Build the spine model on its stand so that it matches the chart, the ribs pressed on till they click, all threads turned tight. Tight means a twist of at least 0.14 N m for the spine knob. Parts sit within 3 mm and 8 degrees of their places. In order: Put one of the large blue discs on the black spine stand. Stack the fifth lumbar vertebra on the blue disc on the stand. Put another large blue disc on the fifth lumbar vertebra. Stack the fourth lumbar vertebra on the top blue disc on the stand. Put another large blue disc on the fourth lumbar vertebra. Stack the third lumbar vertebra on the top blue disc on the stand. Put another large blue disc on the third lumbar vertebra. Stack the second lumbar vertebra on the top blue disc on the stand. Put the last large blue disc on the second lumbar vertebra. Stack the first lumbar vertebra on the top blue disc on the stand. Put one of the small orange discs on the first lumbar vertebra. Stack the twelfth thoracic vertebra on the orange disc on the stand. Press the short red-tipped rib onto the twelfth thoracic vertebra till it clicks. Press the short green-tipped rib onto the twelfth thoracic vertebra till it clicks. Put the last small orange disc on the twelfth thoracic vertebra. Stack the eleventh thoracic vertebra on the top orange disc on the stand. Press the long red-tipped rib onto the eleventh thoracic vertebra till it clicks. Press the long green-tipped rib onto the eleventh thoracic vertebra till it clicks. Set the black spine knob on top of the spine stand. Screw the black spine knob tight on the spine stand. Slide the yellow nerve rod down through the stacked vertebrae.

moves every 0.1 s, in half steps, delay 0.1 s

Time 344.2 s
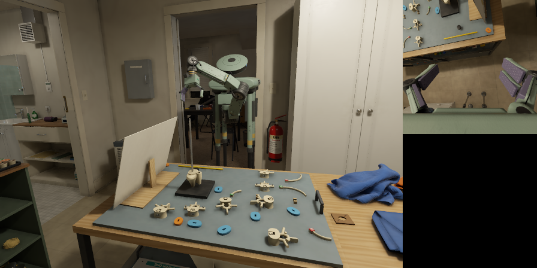C513 R487534606497589454410518541120e566526635

hold
hold
hold
hold
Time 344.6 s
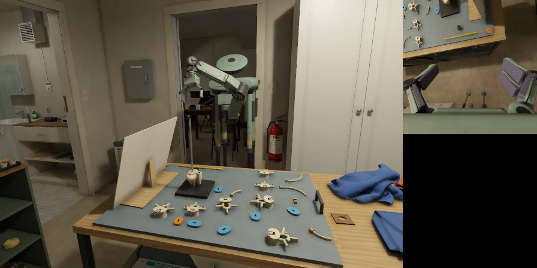C513 R486534606497589454410518541120e565526634

B502500500
B511500500
B526500500
B541500500
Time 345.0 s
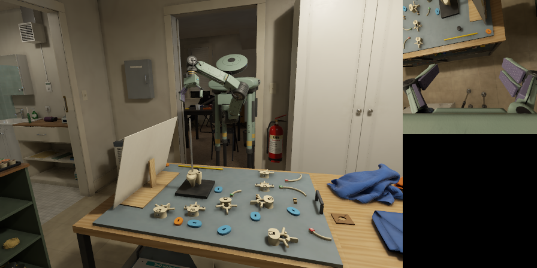C513 R485533602497589454410518541120e564526630

B553500500
B558500501
B559500501
B553500500
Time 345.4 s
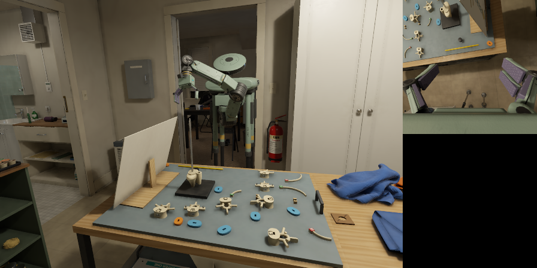C513 R478534579497589454410518541120e557526608

B543500500
B526500500
B510500500
hold
